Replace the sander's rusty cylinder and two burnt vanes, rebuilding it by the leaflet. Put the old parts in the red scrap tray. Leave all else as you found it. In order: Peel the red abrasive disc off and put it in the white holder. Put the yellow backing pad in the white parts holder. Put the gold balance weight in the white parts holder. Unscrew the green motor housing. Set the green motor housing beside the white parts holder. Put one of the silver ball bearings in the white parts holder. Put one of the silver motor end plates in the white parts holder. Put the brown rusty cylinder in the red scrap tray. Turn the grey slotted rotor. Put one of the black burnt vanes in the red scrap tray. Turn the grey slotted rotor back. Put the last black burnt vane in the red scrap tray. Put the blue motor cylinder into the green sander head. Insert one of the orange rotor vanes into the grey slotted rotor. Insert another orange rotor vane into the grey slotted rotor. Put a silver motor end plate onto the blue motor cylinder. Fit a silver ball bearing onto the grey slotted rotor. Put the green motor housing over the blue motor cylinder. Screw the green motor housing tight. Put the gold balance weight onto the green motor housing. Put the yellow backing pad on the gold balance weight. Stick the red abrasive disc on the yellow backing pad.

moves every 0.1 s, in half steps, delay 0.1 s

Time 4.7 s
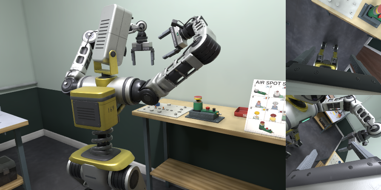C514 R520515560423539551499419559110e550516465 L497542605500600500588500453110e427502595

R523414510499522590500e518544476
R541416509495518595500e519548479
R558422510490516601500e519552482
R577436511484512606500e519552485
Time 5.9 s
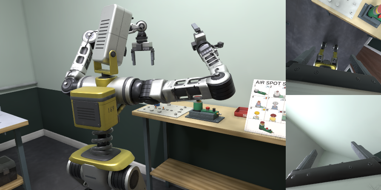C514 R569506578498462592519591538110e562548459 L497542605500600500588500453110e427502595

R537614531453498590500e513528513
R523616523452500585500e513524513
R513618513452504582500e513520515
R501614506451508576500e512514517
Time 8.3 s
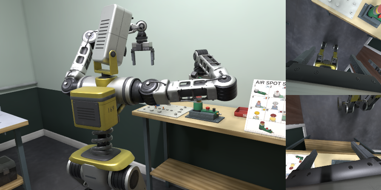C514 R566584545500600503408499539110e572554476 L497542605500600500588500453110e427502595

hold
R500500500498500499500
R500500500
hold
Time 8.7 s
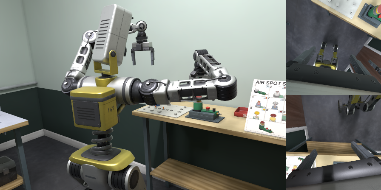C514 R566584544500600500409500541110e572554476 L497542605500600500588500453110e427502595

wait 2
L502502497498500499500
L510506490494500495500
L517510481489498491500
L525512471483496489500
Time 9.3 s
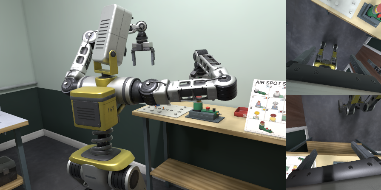C514 R566584544500600500409500541110e572554476 L498543604502600498588497453110e427502595

L533514460475496486500e503510512
L541514451469494481500e502512514
L546510440463490479500e503516520
L550502432457486480500e503520525
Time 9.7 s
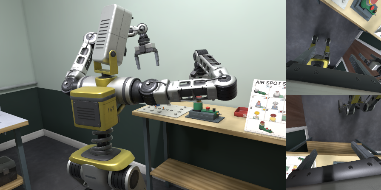C514 R566584544500600500409500541110e572554476 L505546596513597481589480458110e427504598

L553492428449482481500e504524528
L554480423440478479500e501528528
L556466424433474482500e500532530
L555452429427470487500e502536534
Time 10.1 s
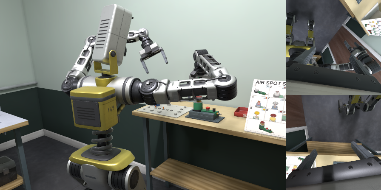C514 R566584544500600500409500541110e572554476 L517544580532580449587454484110e428509604

L554438440421466492500e500538536
L553426458413462498500e499542534
L551420479407460506500e499546534
L549422505402458515500e497548533
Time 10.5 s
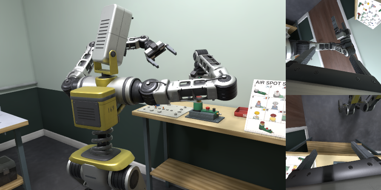C514 R566584544500600500409500541110e572554476 L529531567553538424582454535110e428517611

L548428529397458522500e494552534
L544444551394460529500e494556534
L541468572392462538500e494556531
L538496582393466547500
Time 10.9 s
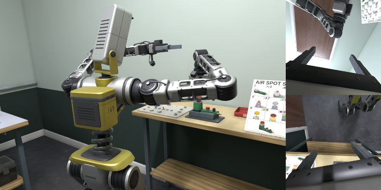C514 R566584544500600500409500541110e572554476 L540516572575491435566513574110e427528618

L532526586397468552500
L525554582403468557500
L517576573411468560500
L504592561420468562500e487522510
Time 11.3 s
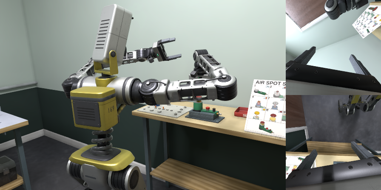C514 R566584544500600500409500541110e572554476 L547521591594485469528584546110e425539623

L491602551431468563500e488508506
L479604544440466565500e488498503
L463604535446464564500
L449602527452464562500
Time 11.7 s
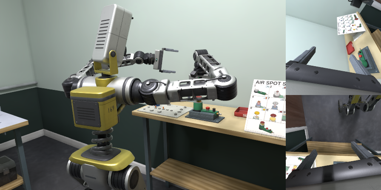C514 R566584544500600500409500541110e572554476 L545543603597522493478597492110e422542624

L437598520456464560500
L426590511462464559500
L417580506466464557500
L412570500470464555500e493494500
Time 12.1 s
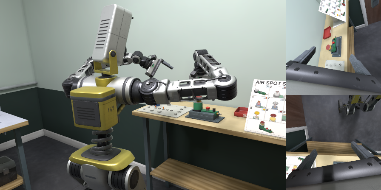C514 R566584544500600500409500541110e572554476 L531565607578562503447569450110e419539624

L411560497477466553500
L411548494479470550500
L412538493485472546500
L416528494487474543500e493494500
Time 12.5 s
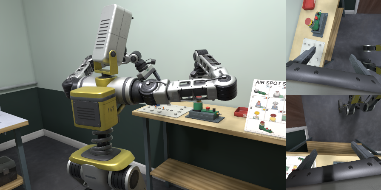C514 R566584544500600500409500541110e572554476 L511578606547588503443533425110e417537624

L422520493491478538500e496496499
L431514492493482535500e496496499
L439508494495484529500e498496499
L450504497496486525500e498496499
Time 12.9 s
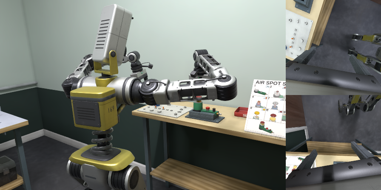C514 R566584544500600500409500541110e572554476 L494583604518598501451510413110e415536624

L460502497499490522500e498496499
L470502497501494516500
L481500498500496510500
L490500500
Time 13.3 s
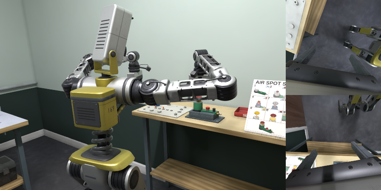C514 R566584544500600500409500541110e572554476 L484584603502600501458501409110e414535624

hold
hold
hold
B504500498
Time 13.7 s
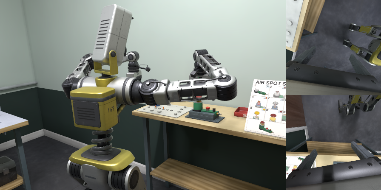C514 R566584544500600500409500541110e572554476 L483584602500600500459500409110e414535624

B514500493
B525500488
L503502502499500502500 B536499483
B545499479
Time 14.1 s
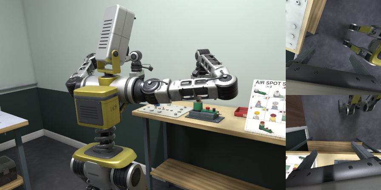C514 R570584547500600500410500543110e574554479 L489584608500600500456500410110e419535630

B553499475
B559499472
B562498470
B564498469
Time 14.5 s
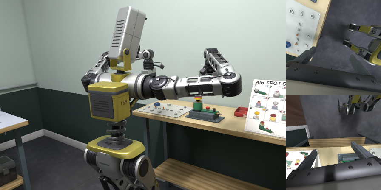C514 R585584558500600500414500550110e582554489 L508584626500600500449500414110e439535651

R501500498 B564498469
B561498470
B557498472
R499500497 B551499475
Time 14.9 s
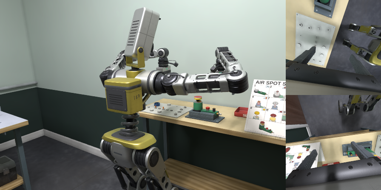C514 R603584569500600500419500558110e594554501 L533584644500600500441500419110e467535676

B544499479
B535500483
B524500488
R498498499 B513500494
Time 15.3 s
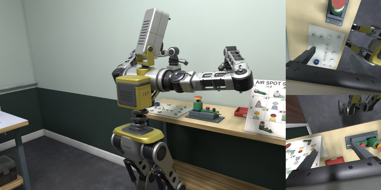C514 R615584576500600500423500563110e602554508 L550584654500600500436500423110e488535692

hold
hold
hold
hold
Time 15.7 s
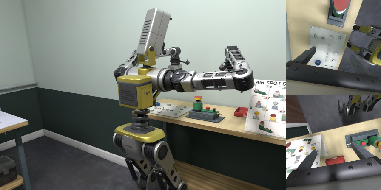C514 R616584576500600500423500564110e604554510 L551584655500600500436500423110e491535694

hold
E506507
E523529
E545557
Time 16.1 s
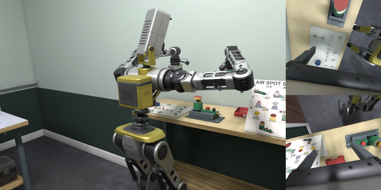C514 R616584576500600500423500564110e604554510 L551584655500600500436500423110e491535694

E560575
E558572
E540549
hold
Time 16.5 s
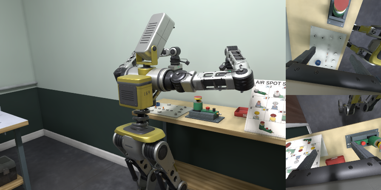C514 R616584576500600500423500564110e604554510 L551584655500600500436500423110e491535694

hold
hold
hold
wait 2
R493516492500500500460 L514504489500500500460
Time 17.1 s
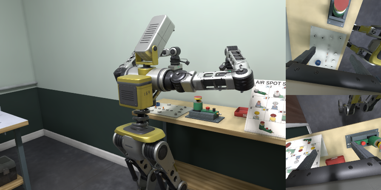C514 R616584576500600500423500564110e604554510 L551584655500600500436500423110e491535694

R484534485500500500460 L534508474500500500460
R479554475500500500460 L558512457500500500461
R474564471500500500470 L577516444
R477554474 L588520432e589504435
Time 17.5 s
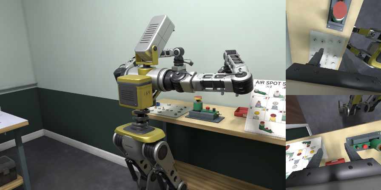C514 R613591573500600500423500564061e601558505 L559585650500600500436500423062e499536690

R485536483 L592522431e586506426
R493518492 L583528439e574514428
L569536450
L540538470
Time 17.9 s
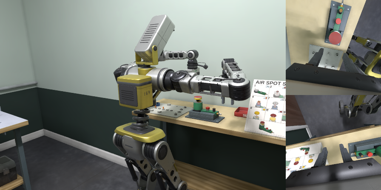C514 R609600569500600500423500564040e596562500 L578591635499600500436499423062e518538675

L513536490
L503520500
hold
hold
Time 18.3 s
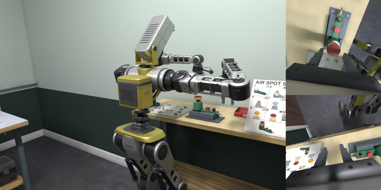C514 R609599569500600500423500564040e596563500 L583597631500600500436500423062e523542670

R498500499
hold
R500500500
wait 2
L500514500
